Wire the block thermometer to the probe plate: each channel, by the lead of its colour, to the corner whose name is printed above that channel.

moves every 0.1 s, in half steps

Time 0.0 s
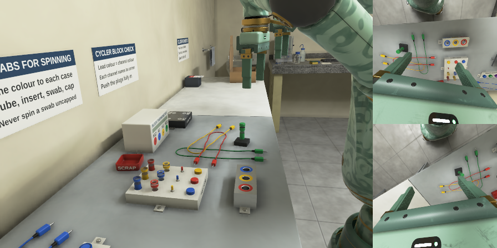C518 R583524501500600500451500413110e637484548 L542534431500600501450501413110e541488358

hold
L502500499 B500503498
R502500499 B500510494
B500520488
B500530482
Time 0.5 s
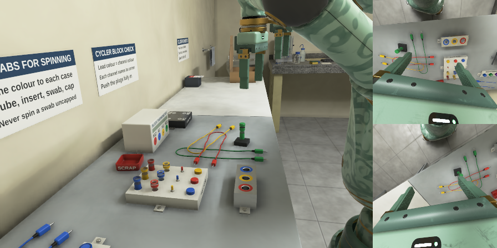C518 R582524498500600500449500414110e637484544 L540534429500600500448500414110e538488357

B500538477
B501545473
B501551470
B501555467
B502557466
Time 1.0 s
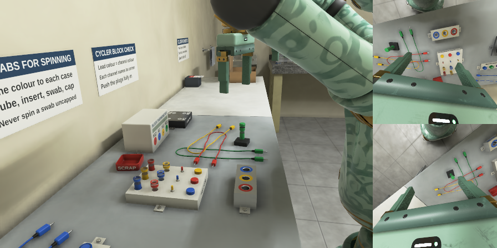C518 R577524482500600500440500420110e636484525 L527534419500600501439501420110e518488348

B502558465
B501555467
B501551469
R503498501 B501546472
L501498502 B501539476
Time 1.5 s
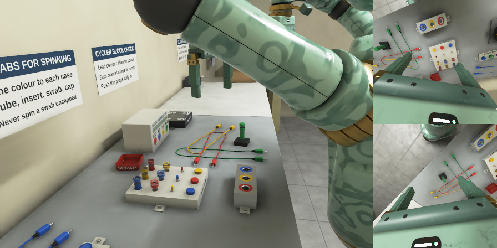C518 R569524468500600500431500427110e633484502 L512534410500600501431501428110e495488341

B500532481
B500522487
B500512493
hold
hold
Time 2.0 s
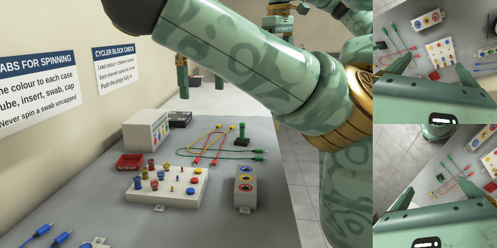C518 R566524464500600500429500430110e631484494 L507534408500600501428501430110e486488339

hold
hold
hold
hold
hold
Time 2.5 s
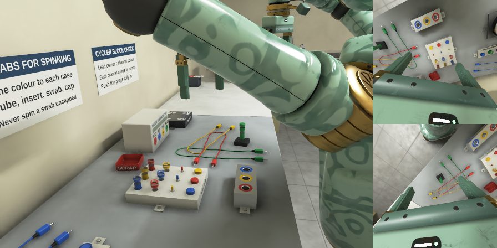C518 R566524464500600500429500430110e631484494 L508534408500600500428501430110e486488339

L490504496500500500460
L474512489500502500460
L447528476501508502460
L421540465502514506460
L403548457505526507469
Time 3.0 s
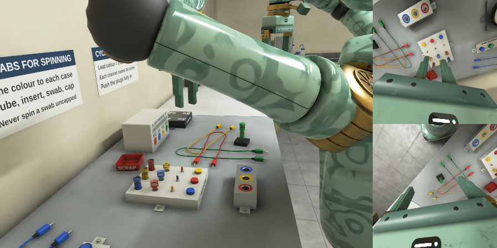C518 R566524464500600500429500430110e631484494 L494541403499600502423500436025e483496332

L398552455508538510500
L398554455512546513500
L400550456512550513500
L403548457513550512500
L404548459515550511500
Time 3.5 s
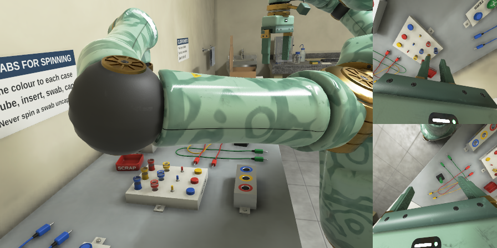C518 R566524464500600500429500430110e631484494 L467554392493599515404497474025e482516315

L406548460515548509500
L409546461514548507500
L412542462516546507500
L412542462517546504500
L412542462517546504500
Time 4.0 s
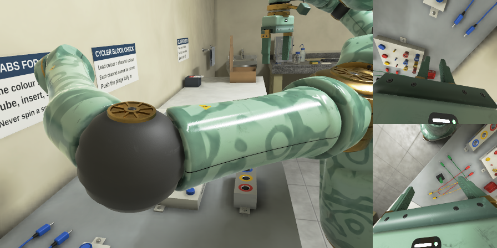C518 R566524464500600500429500430110e631484494 L443566382499595531401494516025e486525305

L412546462516544502500
L410548463515540500500
L408552464513536501500
L418556468512526502500
L436558474507516501500e476512557
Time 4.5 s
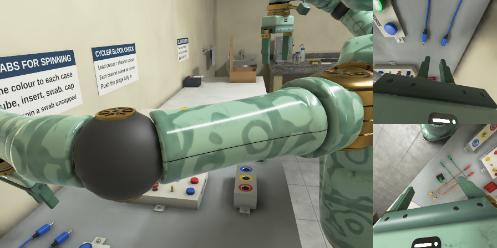C518 R566524464500600500429500430110e631484494 L421581372510591541411490544025e481528315

L459550484503508501500
L478538494
L494524500
L499510503
hold
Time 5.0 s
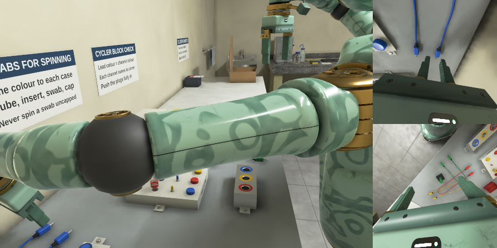C518 R566524464500600500429500430110e631484494 L416589370510591541412489546025e478531321

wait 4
L501498497
hold
L502498499
hold
hold
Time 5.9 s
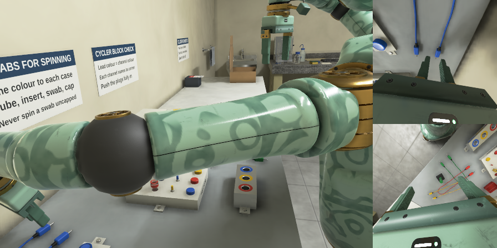C518 R566524464500600500429500430110e631484494 L416589370510591541412489546025e478531321

L500500504500500500496
L497502510
L496512512
L496520510
L496524506
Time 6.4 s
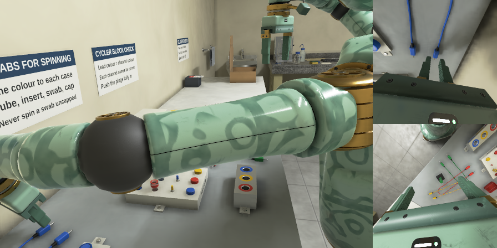C518 R566524464500600500429500430110e631484494 L415592373510591541412489546021e477532324

L496524501
L499520503
L500516500500498500500
L500510500
L500504500
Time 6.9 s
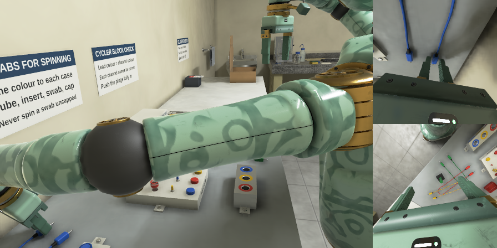C518 R566524464500600500429500430110e631484494 L415596373510591541411489545021e477534326

hold
L502500499
L502500499500500500479
hold
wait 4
L503488501
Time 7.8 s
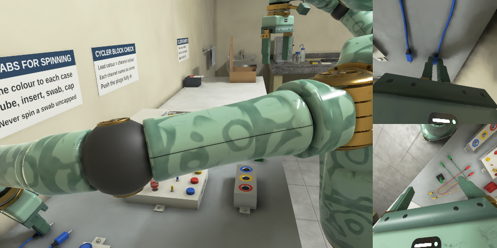C518 R566524464500600500429500430110e631484494 L415597373510591541411489545012e477534326

L505470507
L510440515
L516412528
L524396549e502460495
L529394566499500498500e495458515
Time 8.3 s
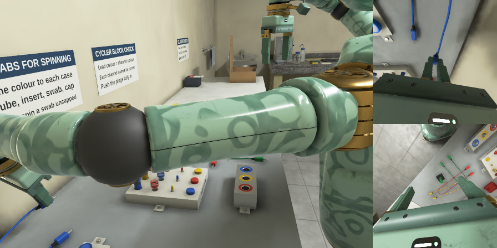C518 R566524464500600500429500430110e631484494 L418579379510591541411489545012e478528323

L530400581497500493500e491460542
L531410587495500487500e487458570
L527422584495500487500
L525438572496500491500
L518460549498500494500
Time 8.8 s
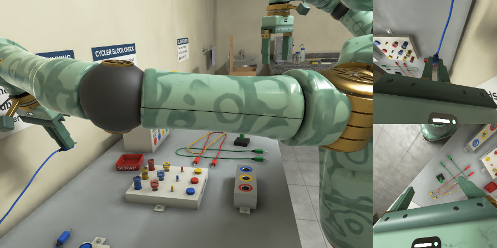C518 R566524464500600500429500430110e631484494 L426557401518591537411499545012e475518339

L508480525
L503492507e497504510
hold
hold
hold
hold
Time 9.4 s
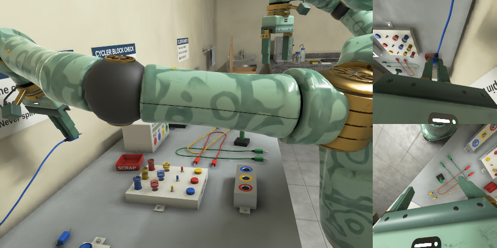C518 R566524464500600500429500430110e631484494 L427554404519591537411500545012e475517342

B502495505
B505485513
B509474522
L504498505 B513464530
B517456538
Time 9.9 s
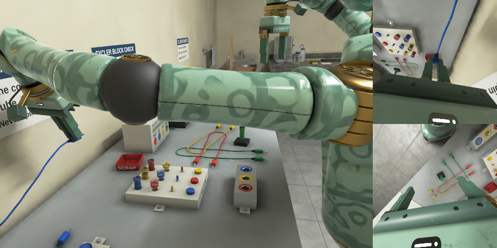C518 R565524470500600500433500426110e628484504 L430554402517591538408500540012e482517343

B520449545
B522444550
B524439553
B525437555
B525437555
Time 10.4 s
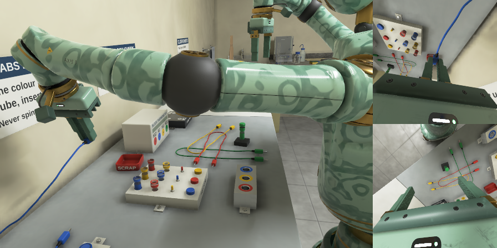C518 R560524490500600500448500415110e616484535 L440554399509591541403500522012e501517350

B524439554
B523442550
B521447546
B518454540
B514463532
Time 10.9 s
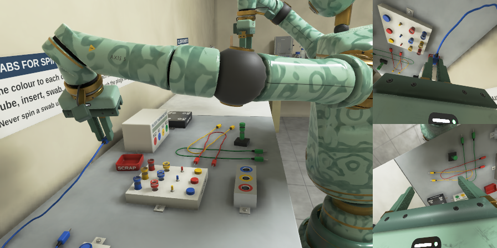C518 R552524508500600500463500407110e598484563 L449554397502591541400500506012e519517360

B510472524
B506482516
hold
hold
hold
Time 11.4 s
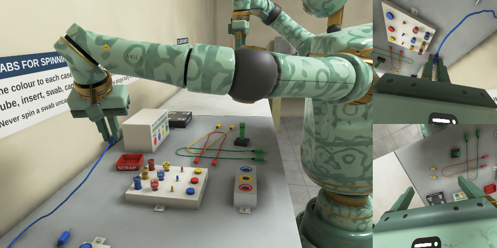C518 R549524513501600500469500405110e593484570 L452555397500591541400500499012e523517363

hold
hold
L501492513
L500484526
L496466553499502503500
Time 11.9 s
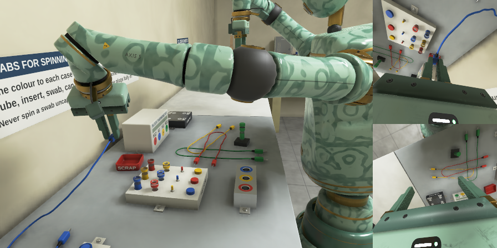C518 R549524513500600500469500405110e593484570 L452553399500591542400500499012e523517364

L492452581498504505500
L492442603493510509500
L492440609488518513500
L495442610483526518500
L496446607479530522500
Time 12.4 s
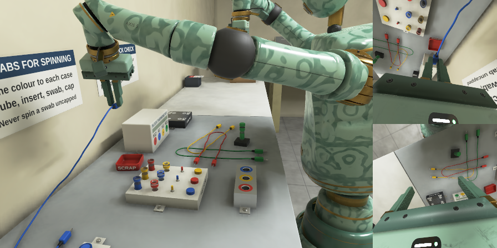C518 R549524513501600500469500405110e593484570 L450539425496594534401491513012e518509381

L499452604474536526500e495458590
L501456599470540527500
L505460597468540528500
L507464598469540530500
L508468600469540534500
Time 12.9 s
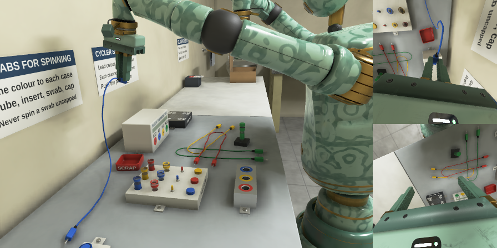C518 R549524513501600500469500405110e593484570 L451528452480597512417477550012e518500406

L510470600469540536500
L513474601471540535500e520484561
L515480602474540536500e518484555
L518484603474538538500
L523488605477540539500
